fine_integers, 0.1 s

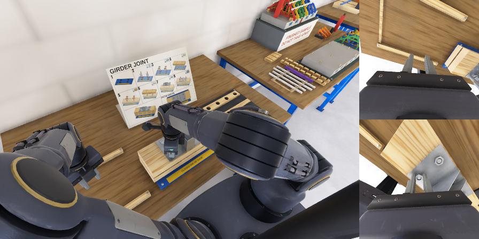R 370 38 111, 0 0 -100, 83 -56 0, 18. L 376 326 171, 0 0 -100, 35 -94 0, 29. Base. Camera 33 234 760, 54 -36 -76, -52 -85 3
36963,3810,11115,27687,14777,-41,1806,37627,32635,17116,30900,5505,-21,2897,0,0,0

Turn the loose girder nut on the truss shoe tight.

36929,3851,11153,27712,14731,-62,3306,37632,32625,17117,30913,5508,-8,2897,1,1,0
